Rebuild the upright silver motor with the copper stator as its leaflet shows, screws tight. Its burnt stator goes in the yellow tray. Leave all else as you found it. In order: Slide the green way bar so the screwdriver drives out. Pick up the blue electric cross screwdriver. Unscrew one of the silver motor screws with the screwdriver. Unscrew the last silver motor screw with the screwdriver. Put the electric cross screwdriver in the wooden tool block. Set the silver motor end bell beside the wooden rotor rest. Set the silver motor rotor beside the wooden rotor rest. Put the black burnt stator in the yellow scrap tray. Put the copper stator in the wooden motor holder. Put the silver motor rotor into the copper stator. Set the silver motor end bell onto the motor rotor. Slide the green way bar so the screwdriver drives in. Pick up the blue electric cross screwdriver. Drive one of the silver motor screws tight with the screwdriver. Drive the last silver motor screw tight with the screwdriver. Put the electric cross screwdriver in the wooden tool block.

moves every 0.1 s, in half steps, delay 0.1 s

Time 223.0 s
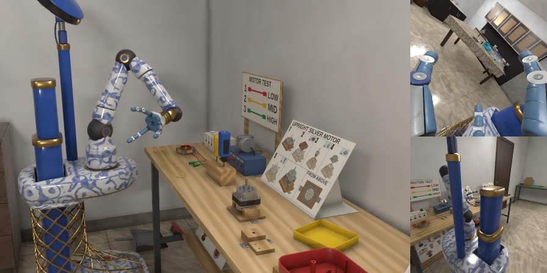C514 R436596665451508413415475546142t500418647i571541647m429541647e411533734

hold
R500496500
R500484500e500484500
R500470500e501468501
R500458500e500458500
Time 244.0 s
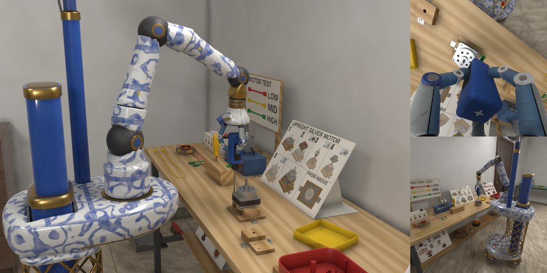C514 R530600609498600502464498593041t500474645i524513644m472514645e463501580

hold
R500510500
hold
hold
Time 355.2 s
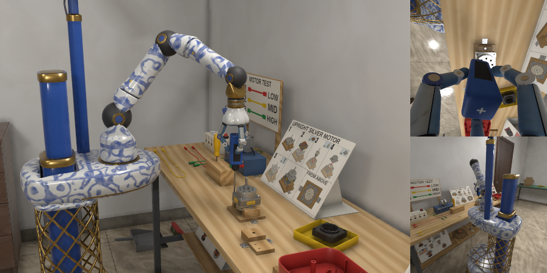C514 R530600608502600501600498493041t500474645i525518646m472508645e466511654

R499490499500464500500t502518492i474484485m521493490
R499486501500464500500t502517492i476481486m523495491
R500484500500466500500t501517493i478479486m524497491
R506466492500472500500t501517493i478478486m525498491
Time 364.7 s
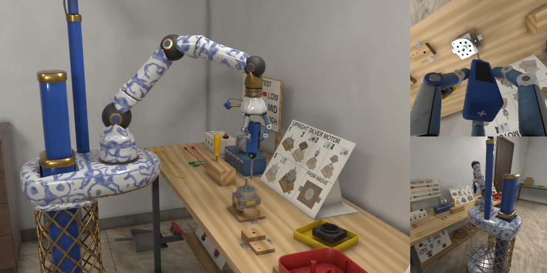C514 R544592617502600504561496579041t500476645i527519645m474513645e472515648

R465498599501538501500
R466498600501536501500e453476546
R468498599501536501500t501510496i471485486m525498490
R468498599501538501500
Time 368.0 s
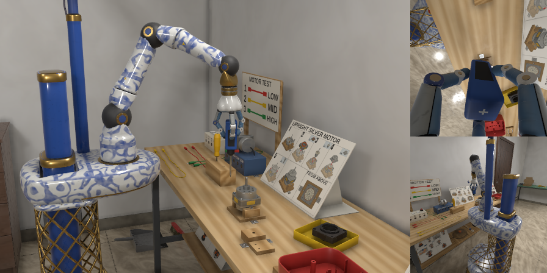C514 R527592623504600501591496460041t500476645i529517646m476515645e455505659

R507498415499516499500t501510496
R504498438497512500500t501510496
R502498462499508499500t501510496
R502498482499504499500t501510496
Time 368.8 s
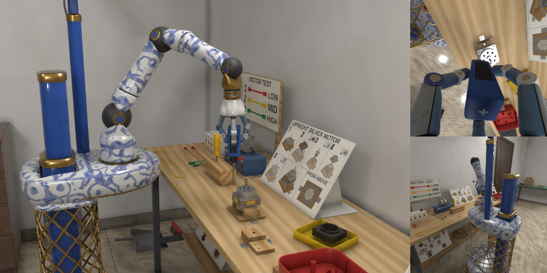C514 R528593608505600500587496451041t500476645i529517646m476515645e461508655

R501504501t501510496
R503514503t501510496
R504522501t501510496
R504526501t501510496e514510509
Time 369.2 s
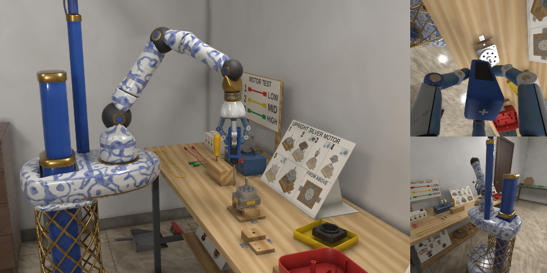C514 R528596608504600500587496451041t500476645i529517646m476515645e462509655

R501524501499500499500t501510496
R499520501t501510496
R500514500t501510496
R500510500t501510496
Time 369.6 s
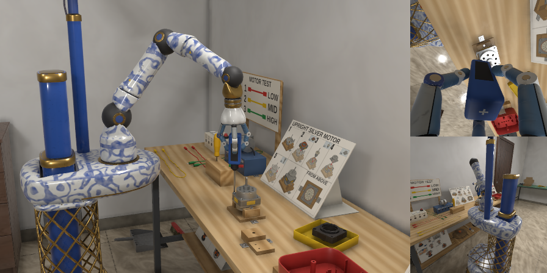C514 R529600608505600499587495451041t500476645i529517646m476515644e464510656

R500512500t501510496m523497491
Rt501510496
Rt501509496
Rt501509496
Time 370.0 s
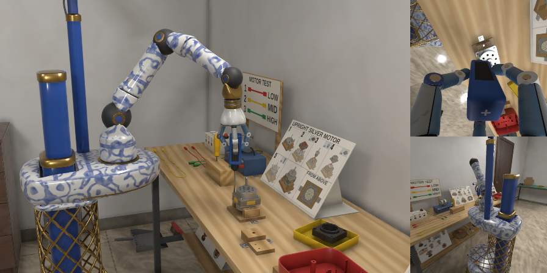C514 R529601608506600499587495451042t500477645i532516646m478517644e464510656

Rt501509496i467488485m520494491
Rt501509497m519493492
Rt502509497i464491485m517491492
Rt502509497i462494485m515488492
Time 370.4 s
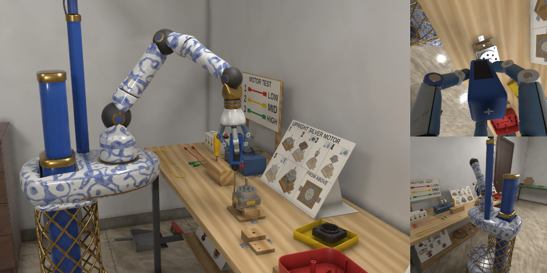C514 R528601608506600499588495452042t500477644i536512645m483521643e464510656

Rt502508497i460496485m513486493
Rt502508497i459498485m512485493
Rt502508497i458499485m512484493
Rt502508497m512483493
Rt502508497i458500485m512482492
Rt502509497
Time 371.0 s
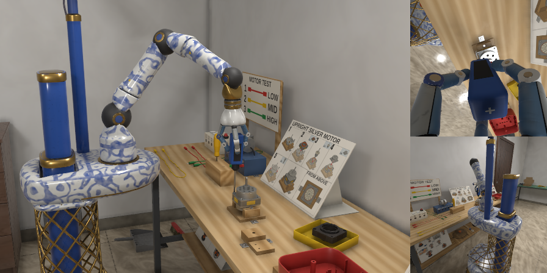C514 R529601608505600499588495453042t500478644i537511645m484521643e464510656

Rt502509497m512481492
Rt502509497i458500485
Rt502509496m511481492
Rt502510496m511480492
Rt502510496i457501485
Rt502510496m511480492
R500504500499504501500t502510496m511479492
R500502500499500501500t502511496
R500498500500492500500t502511496m511479491
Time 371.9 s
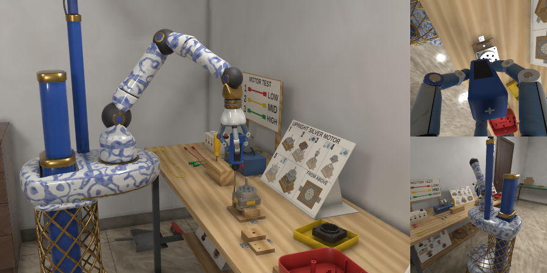C514 R529601608505600499589495455042t500477644i536512646m483520644e464510656

R499494499501484501500t502511495m511479491
R497490497500478500500t502512495
R497490497500472500500t502512495
R497490494501468499500t502512495m516482490
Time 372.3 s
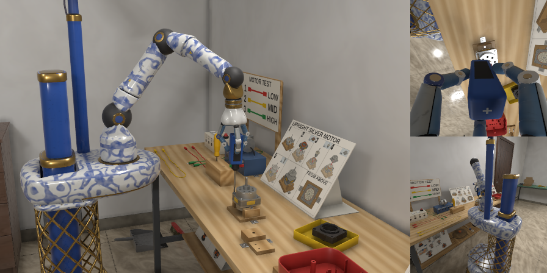C514 R529600608505600500595495468042t500477645i533516646m479516644e463510654

R499490496501468499500t502512494
R499490496500466500500t502512495i465491484m521487489
R499490496500466500500t502512494i466488482
R499486499501466499500t502512495i468485483m526492489
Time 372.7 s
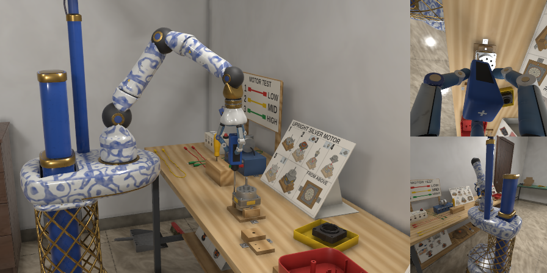C514 R529600607504600501600496495041t500476645i524522646m472510645e463509652

R499480499501466499500t502512495i471483483m528495489
R499470504500468500500t501511495i476481486m530498489
R501452513499474501500t501511495i478480487m531500488
R497456545t501512495i479480487m531501488
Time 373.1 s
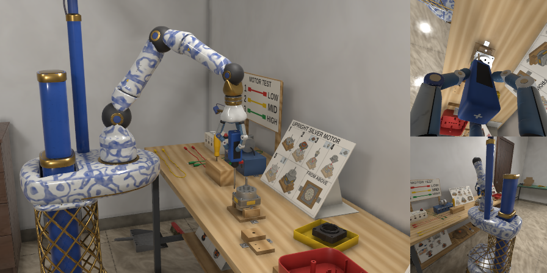C514 R529596607504600502598495521042t500476645i520523645m469507645e461507649

R491482582499504501500t501512495i479481488m531501488e466484534
R490496602499512501500
R490498605500512500500
R489498603500512500500
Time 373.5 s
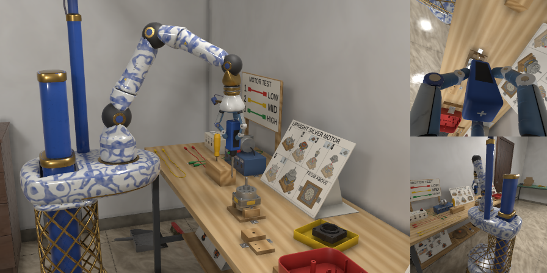C514 R527591626504600501598496522041t500476645i527518646m474512645e451503656

R489498603500512500500t501512495m526497489
R490498605500510500500
R490500605501510501500
R490498605501512501500t501511496i472484486m526498490
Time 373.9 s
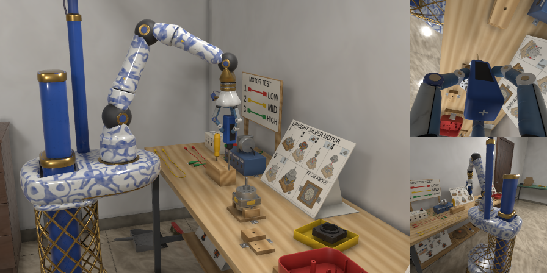C514 R525591646504600500599496514041t500476645i528518646m475513645e446501660

R490498605500512500500e485502531
R489498603501512499500e488504534
R489498603501512499500
R490504590500510500500
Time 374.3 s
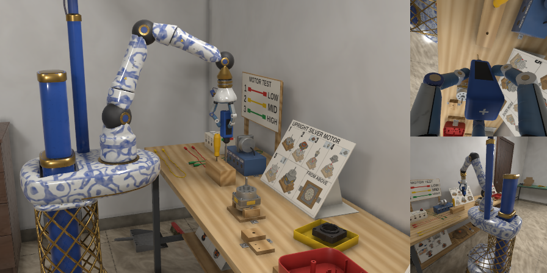C514 R523591670504600500600496505041t500476645i530517646m476514645e443502667

R493514573501508501500
R497520545
R500522517t501511495m523497490
R499514501501500499500t501511495i470486485
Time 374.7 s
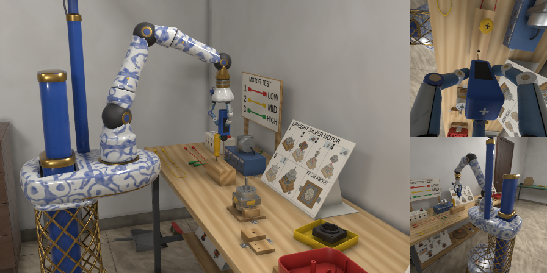C514 R522594687504600500600496498041t500476645i530516646m477515644e443504673

Rt501511495
R499498499t501511496
Rt501510496
Rt501510496
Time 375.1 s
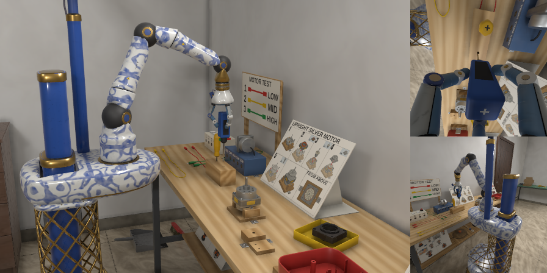C514 R522596687504600500600496498042t500476645i530517646m477515644e443504673

R500504500t501510496
R500514497501500499500t501510496
R500524497503500497500t501510496
R500528497t501510496
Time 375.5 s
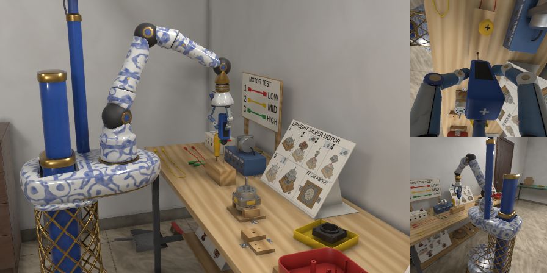C514 R522599687505600501600495498042t500476645i530517646m477515644e444504673

R500534500t501510496
R500544500500502500500t501510496
R500552500500504500500t501510496i469487485
R500554500t501510496
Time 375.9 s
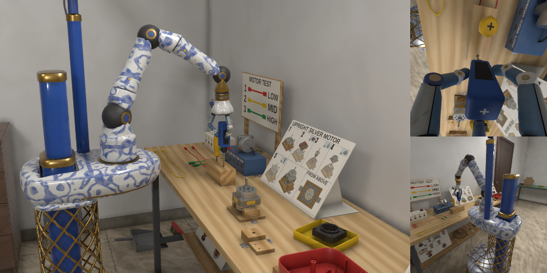C514 R522610687505600502600495497042t500476645i530517646m477515644e448507677

R499544499500502500500t501510496
R499526499501502499500t501510496
R499512499t501510496
Rt501510496
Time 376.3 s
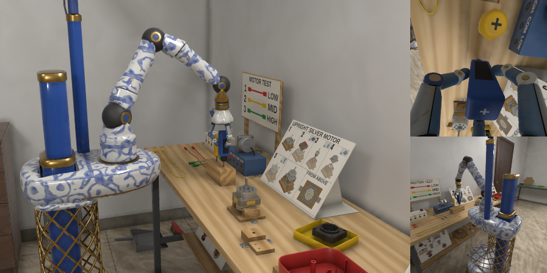C514 R522617686505600502600495496042t500476645i530517646m477515644e450509678

Rt501510496m523497491
Rt501510496
R500500500t501509496i472487487m519494492
Rt501504499i487494496m509498497
Rt500499500i500500501m501500500
R500502500t500499500i501501500m500501500
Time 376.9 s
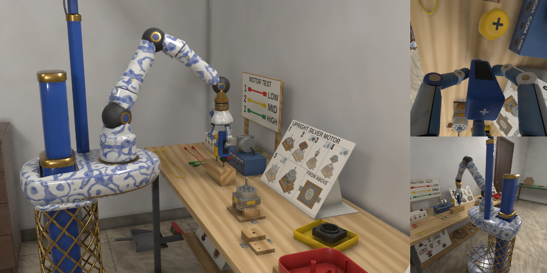C514 R522617686506600502600495496043t500475646i531517647m476514645e450509678

Rt500498500i501501500m499502500
Rt500498500i501501500m498502500
Rt500496500i502502500m497503500
R500500500t500487501i508505500m490506501
Rt500484501i509505500m488506502
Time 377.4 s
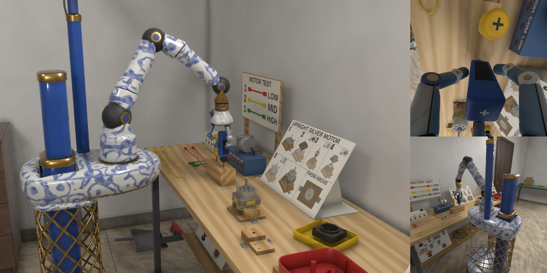C514 R522618686506600502600495496053t500469646i534520647m472518645e451509678

R500498500i506503500
R500488500t500493500i501501500
R500476500
R500456500
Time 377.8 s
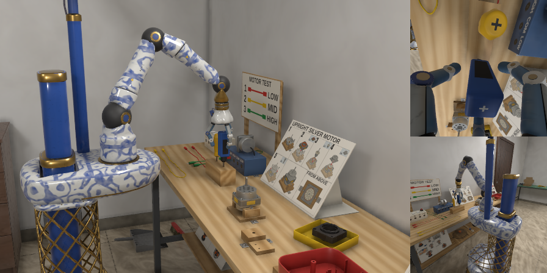C514 R522615687506600502600494495073t500456646i540523647m462522647e449508678

R499438499i499499500
R496424499499498499500e468480481
R490422496499494496500t500497500i502501500m497501500e461476474
R476440490500486489500t500491500i507504500m492504500
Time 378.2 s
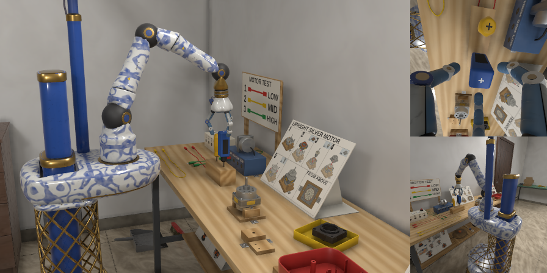C514 R521601686507600502600493497073t500456646i539522647m462522647e444505674

R461460483503478480500t500486500i512507500m488507500
R452474480503476477500t500483500i515509500m485509500
R449480480503474477500t500483500i516509499m484509499
R452484482503474477500t500484500i516509499m484510499
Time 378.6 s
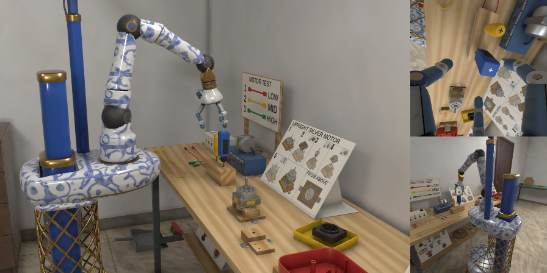C514 R513593683522597506597478512103t500440647i552530647m449529647e431497659

R454484481502474479500t500482500i516509500m484510500
R459486484500478480500i512507500m487507500
R466488488502482482500m493504500
R476490493502486487500t500496500
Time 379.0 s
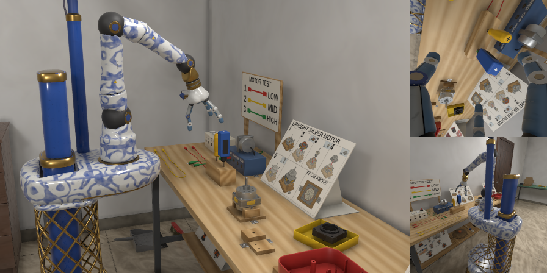C514 R504589679536592513588462529142t500420647i570540647m430541647e419496635

R486494494500492494500t500498500
R494498497t500499500
hold
hold
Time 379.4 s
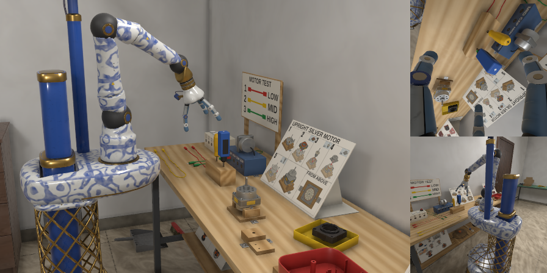C514 R501588678540591515584457533142t500418647i571541647m429541647e414497627

hold
hold
hold
hold
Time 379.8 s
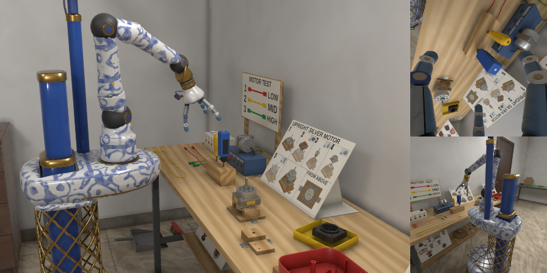C514 R501588678539591515584458533142t500418647i571541647m429541647e415497627

hold
hold
hold
hold
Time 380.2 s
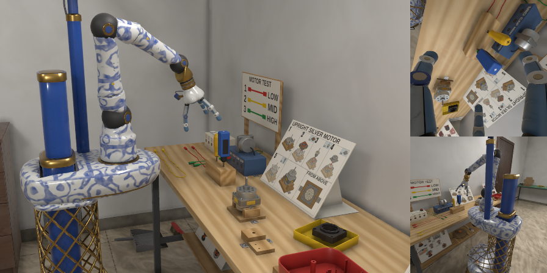C514 R501588678539591515584458533142t500418647i571541647m429541647e415497627

done
